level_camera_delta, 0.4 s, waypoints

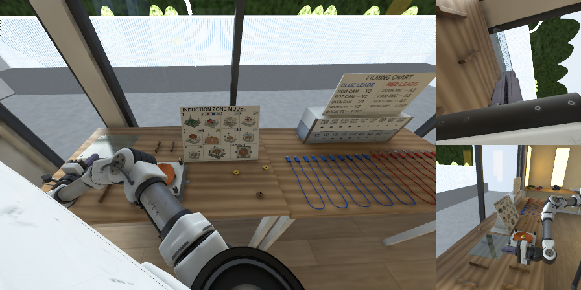R -555 487 443, -5 10 99, 0 -100 10, 3. Base. Camera 632, 0 68 73, 100 0 0

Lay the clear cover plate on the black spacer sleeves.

R500499499500500500497 B497425501
